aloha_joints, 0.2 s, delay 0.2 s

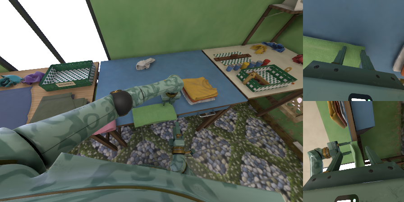R joints -8 14 -43 87 -103 -51 48, 388 -100 776, 99 11 -1, -1 1 -100, 70. L joints 65 -11 -73 41 75 -95 -79, 536 -39 800, 9 4 -99, 35 -94 -1, 44. Torso joints 344. Base. Head 9 54. Camera 135 11 1370, 58 9 -81, 15 -99 0
[1.126, -0.191, -1.268, 0.722, 1.309, -1.658, -1.385, 0.40, -0.148, 0.250, -0.747, 1.520, -1.789, -0.889, 0.841, 0.64, 0.344, 0.000, 0.000, 0.000, 0.151, 0.949]

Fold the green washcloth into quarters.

[1.122, -0.192, -1.270, 0.713, 1.303, -1.644, -1.397, 0.35, -0.147, 0.250, -0.746, 1.520, -1.789, -0.887, 0.841, 0.64, 0.344, 0.000, 0.000, 0.000, 0.151, 0.949]
